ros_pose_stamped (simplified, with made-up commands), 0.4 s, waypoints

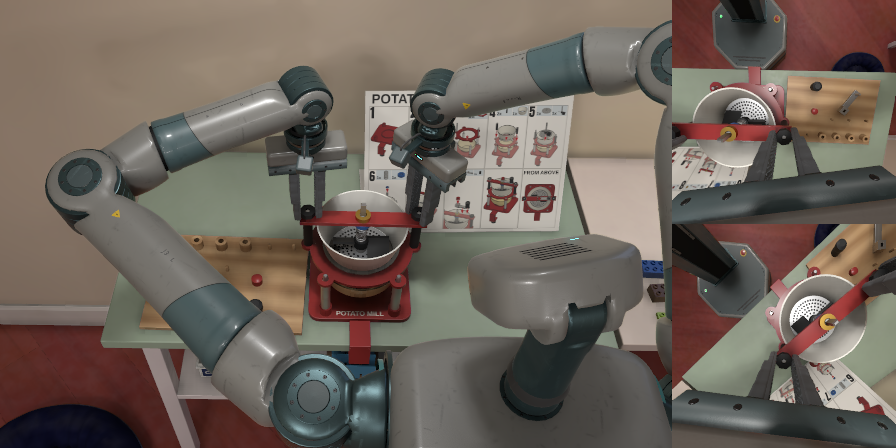R 518 78 212, 0 0 -100, 75 66 0, 27. L 513 278 212, 0 0 -100, -19 98 0, 27. Base. Camera -299 214 1131, 65 1 -76, 3 -100 1
right_pose: {position: {x: 0.5177, y: 0.0783, z: 0.2117}, orientation: {x: -0.415, y: -0.910, z: -0.001, w: 0.002}}
right_gripper: {position: 0.0266}
left_pose: {position: {x: 0.5132, y: 0.2784, z: 0.2124}, orientation: {x: 0.095, y: -0.995, z: 0.000, w: 0.001}}
left_gripper: {position: 0.0265}
base: {forward: 0.0000, left: 0.0000, turn_left: 0.000}

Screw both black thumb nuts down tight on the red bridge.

right_pose: {position: {x: 0.5186, y: 0.0789, z: 0.2129}, orientation: {x: -0.790, y: -0.614, z: 0.002, w: -0.003}}
right_gripper: {position: 0.0254}
left_pose: {position: {x: 0.5125, y: 0.2786, z: 0.2122}, orientation: {x: -0.377, y: -0.926, z: 0.000, w: 0.001}}
left_gripper: {position: 0.0254}
base: {forward: 0.0002, left: 0.0000, turn_left: 0.000}
